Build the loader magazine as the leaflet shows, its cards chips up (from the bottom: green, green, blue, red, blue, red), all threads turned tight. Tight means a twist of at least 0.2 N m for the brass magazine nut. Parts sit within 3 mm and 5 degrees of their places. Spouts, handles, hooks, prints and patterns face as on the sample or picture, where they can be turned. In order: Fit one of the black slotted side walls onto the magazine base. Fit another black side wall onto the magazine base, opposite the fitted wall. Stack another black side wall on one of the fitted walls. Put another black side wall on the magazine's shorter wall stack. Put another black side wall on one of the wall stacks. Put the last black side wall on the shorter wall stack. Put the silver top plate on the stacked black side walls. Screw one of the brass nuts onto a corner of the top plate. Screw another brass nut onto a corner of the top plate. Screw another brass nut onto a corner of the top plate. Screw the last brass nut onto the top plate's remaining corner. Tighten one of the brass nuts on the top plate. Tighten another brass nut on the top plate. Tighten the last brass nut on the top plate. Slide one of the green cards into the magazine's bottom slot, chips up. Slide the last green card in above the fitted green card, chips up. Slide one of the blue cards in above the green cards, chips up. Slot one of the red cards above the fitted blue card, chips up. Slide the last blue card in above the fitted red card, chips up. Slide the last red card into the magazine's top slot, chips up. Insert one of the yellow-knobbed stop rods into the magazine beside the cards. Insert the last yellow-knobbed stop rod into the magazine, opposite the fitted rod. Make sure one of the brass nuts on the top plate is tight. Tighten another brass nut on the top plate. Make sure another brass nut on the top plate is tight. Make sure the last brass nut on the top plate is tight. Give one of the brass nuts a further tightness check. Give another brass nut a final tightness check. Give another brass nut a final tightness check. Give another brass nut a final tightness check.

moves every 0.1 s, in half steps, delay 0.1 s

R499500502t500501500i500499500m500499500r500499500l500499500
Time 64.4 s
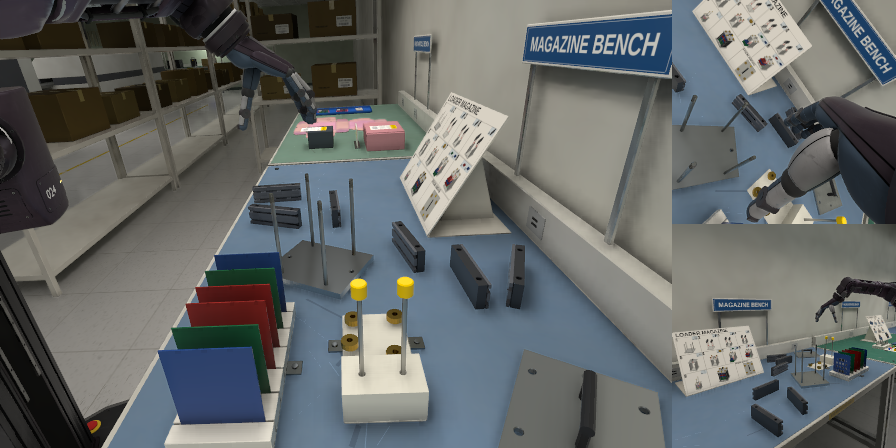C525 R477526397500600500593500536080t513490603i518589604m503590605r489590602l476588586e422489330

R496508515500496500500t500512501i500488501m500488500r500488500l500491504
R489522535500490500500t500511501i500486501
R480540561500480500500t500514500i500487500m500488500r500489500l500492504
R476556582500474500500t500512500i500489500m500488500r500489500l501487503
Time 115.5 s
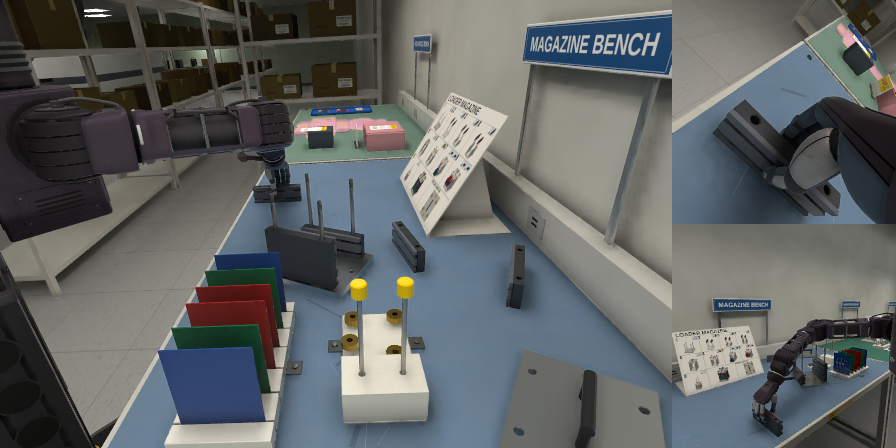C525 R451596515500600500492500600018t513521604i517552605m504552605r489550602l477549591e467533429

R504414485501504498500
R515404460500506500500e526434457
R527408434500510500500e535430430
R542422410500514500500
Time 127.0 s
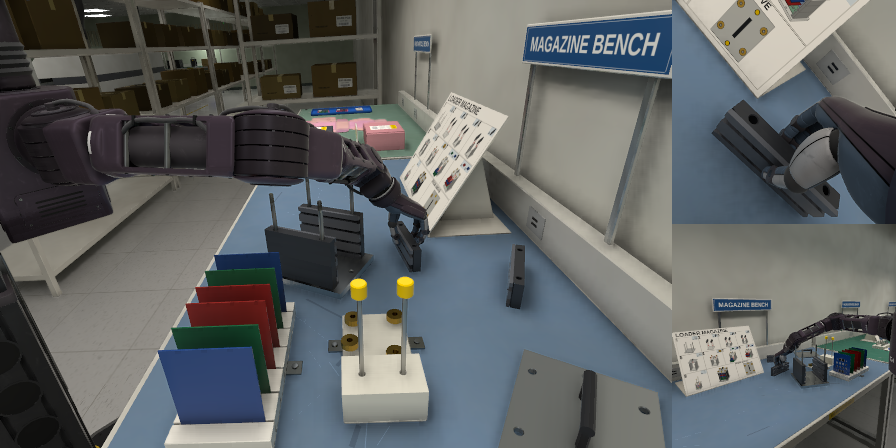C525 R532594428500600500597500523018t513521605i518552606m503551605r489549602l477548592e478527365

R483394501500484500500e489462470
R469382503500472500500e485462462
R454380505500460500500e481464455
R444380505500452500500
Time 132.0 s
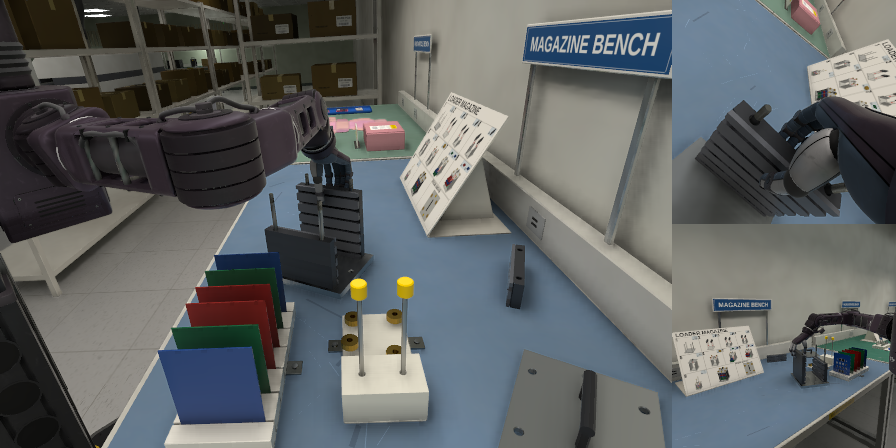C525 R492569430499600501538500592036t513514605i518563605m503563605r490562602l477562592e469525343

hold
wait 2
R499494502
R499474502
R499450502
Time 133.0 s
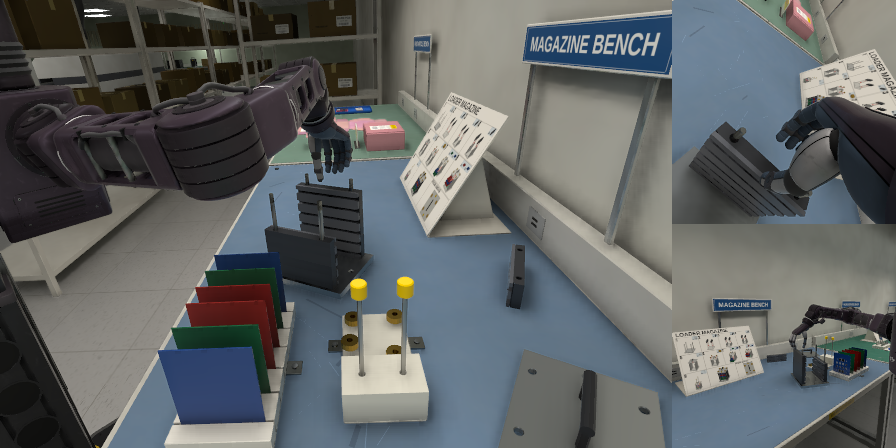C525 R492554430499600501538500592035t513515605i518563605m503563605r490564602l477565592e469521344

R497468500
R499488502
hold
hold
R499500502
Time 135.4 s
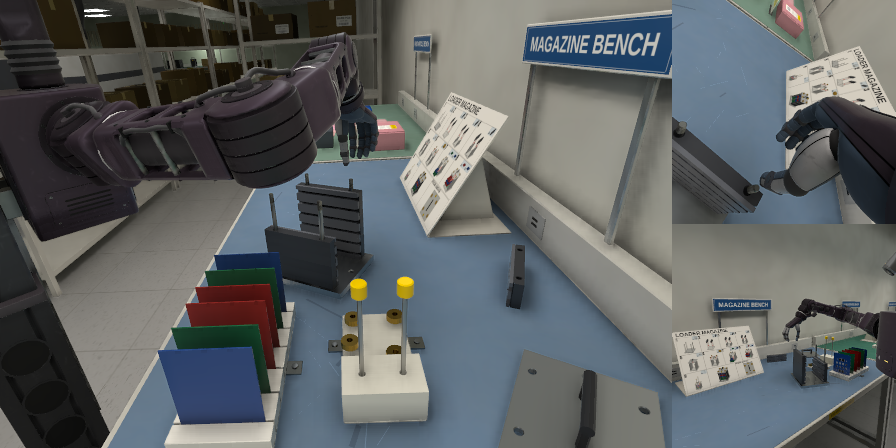C525 R506550430498600501539500592035t513515605i518563605m503563605r490564602l477565592e481520344

hold
hold
hold
R518506491500512500500
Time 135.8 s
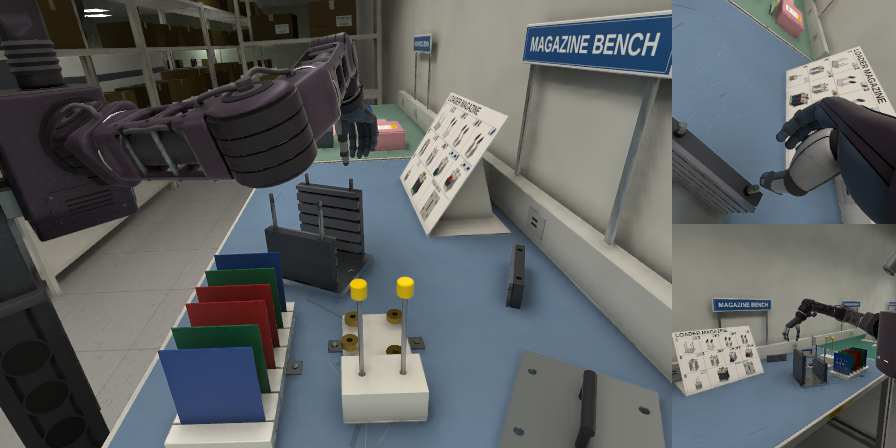C525 R505550430499600501539500592035t513515605i518563605m503563605r490564602l477565592e481520344

R541512480500526500500
R571522466500544500500
R591530457498556499500
R602536453498564499500
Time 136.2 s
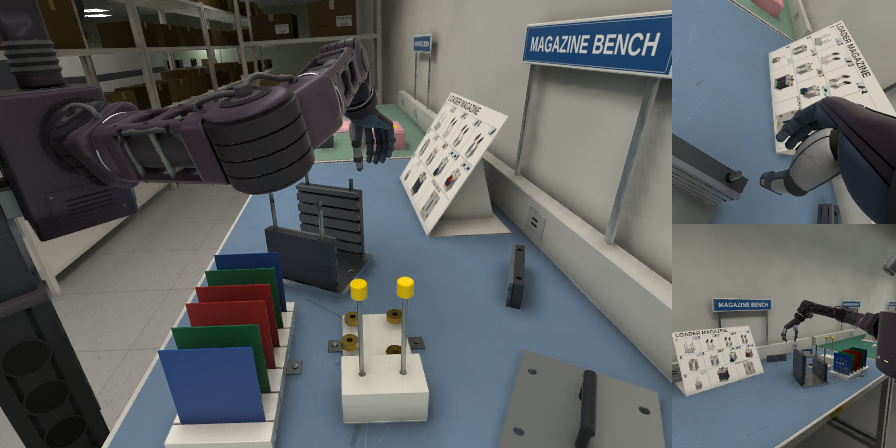C525 R517554424499600501560500580035t513515605i518563605m503563605r490564602l477565592e481522343

R607542451498566499500
R609546448498568499500
R609550448498570499500
R609550448498570499500
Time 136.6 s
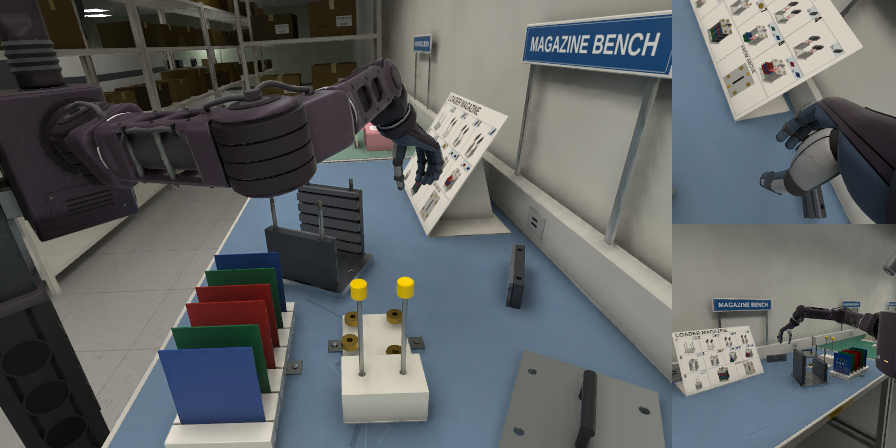C525 R537562414499600501588501547035t513515605i518563605m503563605r490564602l477566592e482523345

R606550448498568499500e522492542
R605552450500568497500
R607550451500568497500
R605552450498568499500
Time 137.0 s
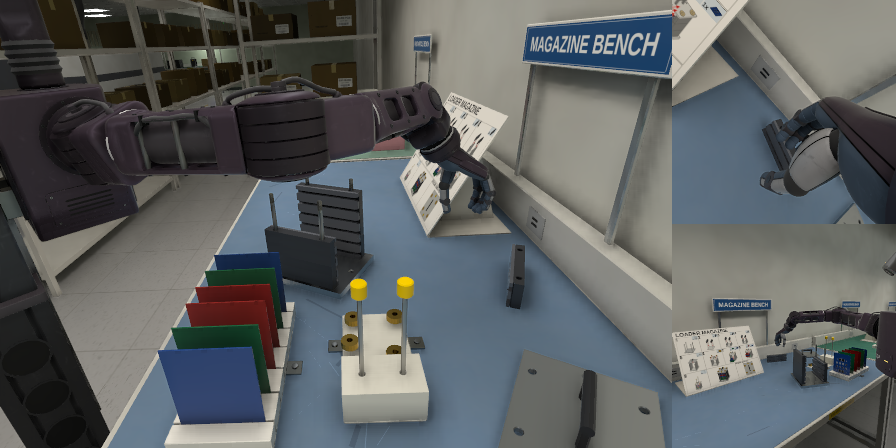C525 R558572405499600501600501505035t513515605i518563605m503563605r490564602l477566592e487522354

R602548453498566499500
R587542459497558497500
R568532469498546496500
R538518483500526497500
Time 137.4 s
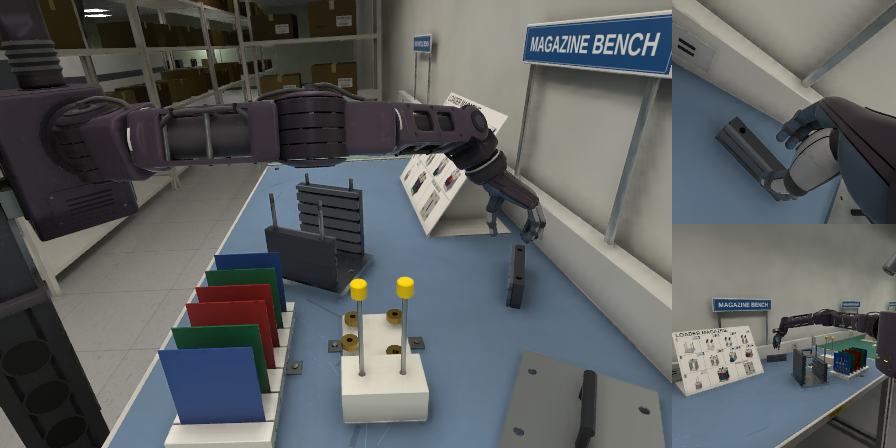C525 R575580396499600500595501468035t513515605i518563605m503563605r490564602l477566592e492526373

hold
hold
R497498500498500499500
hold
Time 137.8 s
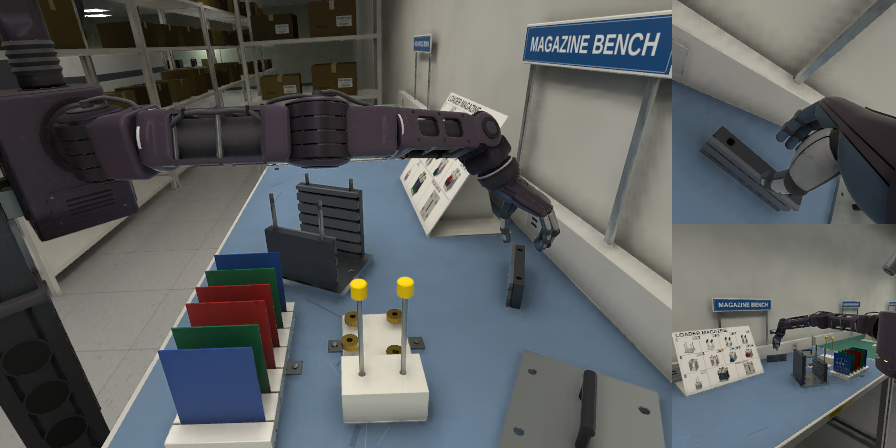C525 R577581395500600500593500464035t513515605i518563605m503563605r490564602l477566592e493527377

hold
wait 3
R494496500
hold
hold
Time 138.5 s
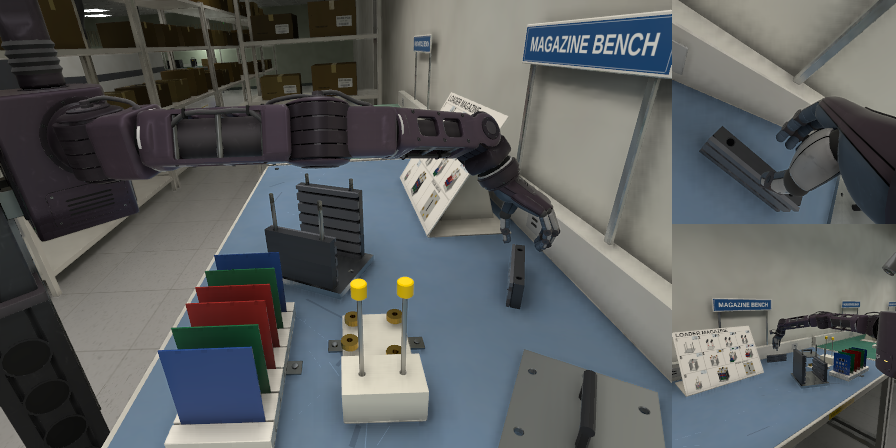C525 R577581396500600500593500464035t513515605i518563605m503563605r490564602l477566592e493527376

R496496499
hold
hold
R496514502
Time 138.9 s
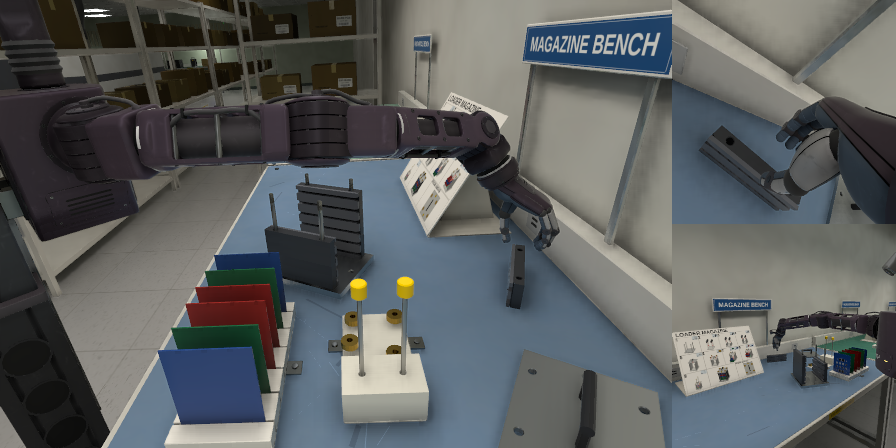C525 R577581395500600500593500464035t513515605i518563605m503563605r490564602l477566592e493527376

R496534502
R496554502
R497564500
R497560500
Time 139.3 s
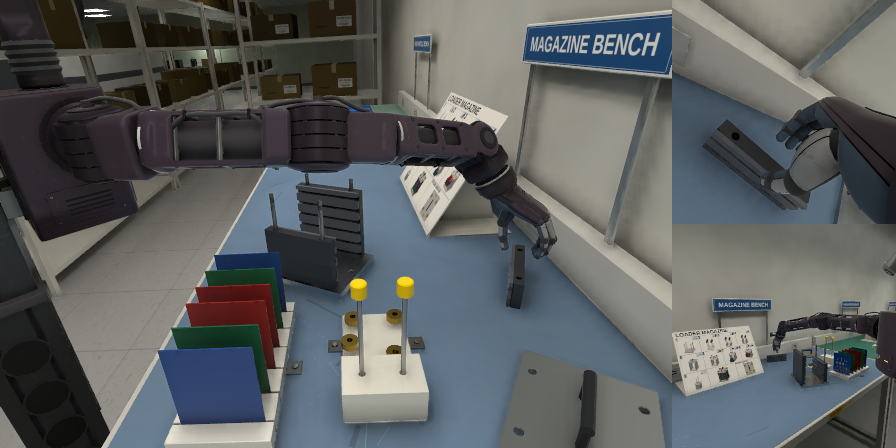C525 R577588396500600500593500464035t513515605i518563605m503563605r490564602l477566592e493531378

R497548500
R497526500
hold
hold
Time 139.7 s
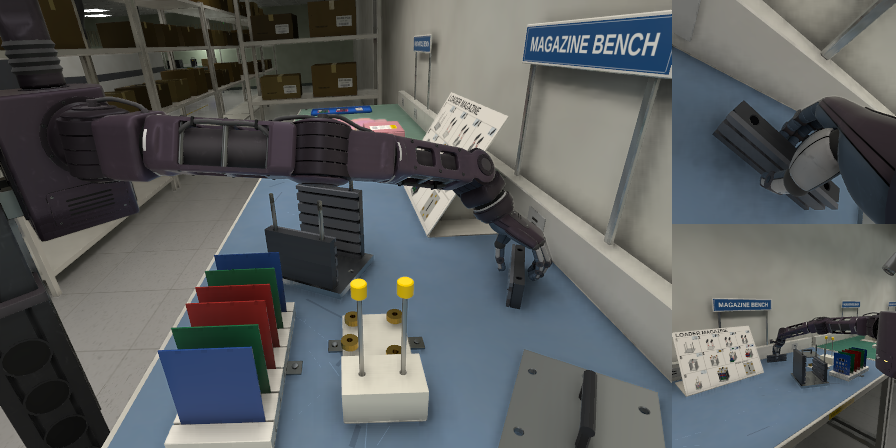C525 R577597396500600500593500464035t513515605i518563605m503563605r490564602l477566592e493535380

hold
Rt500508499i500495500m500495500r500495500l500496500
hold
Ri500495500m500495500r500495500l500496500
Rt500504500i500495500m500495500r500495500l500496500
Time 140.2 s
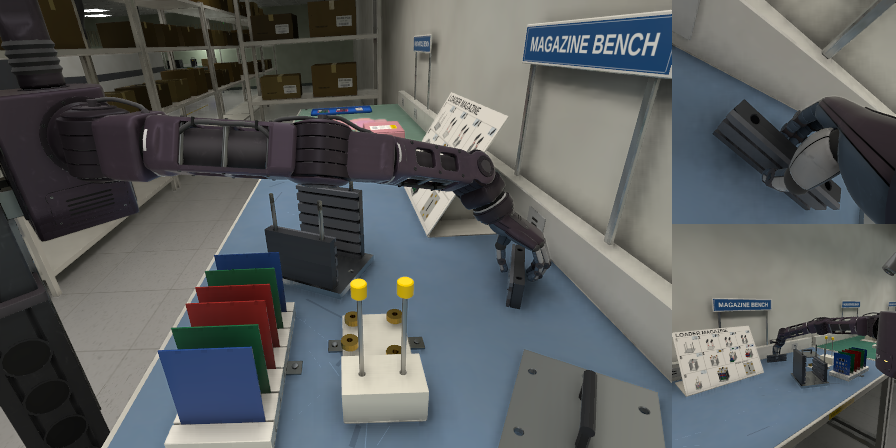C525 R577596396500600500593500464025t513521604i518559605m503559605r490559602l477562592e493535380

Ri500495500m500495500r500496500l500496500
Rt500498500i500495500m500495500r500495500l500495500
Ri500499500m500495500r500495500l500495500
Rt500504499i500498499m500500499r500495500l500493500
